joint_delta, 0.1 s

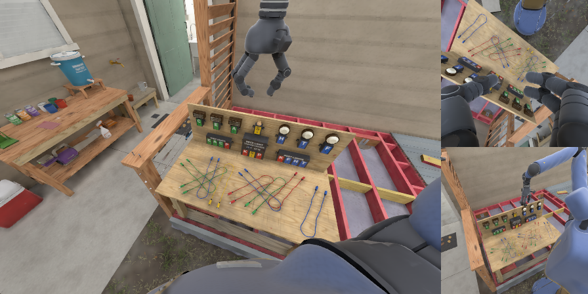R joints -23 140 52 127 -71 45 77, 543 -232 702, 0 0 -100, 0 100 0, 49, tips 0 -43 171, 15 28 160, -15 28 160. Torso joints 918. Camera 134 -24 915, 68 -15 -72, -21 -98 0

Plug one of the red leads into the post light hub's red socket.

R501498499500499500500486t500511488i500495500m500495500
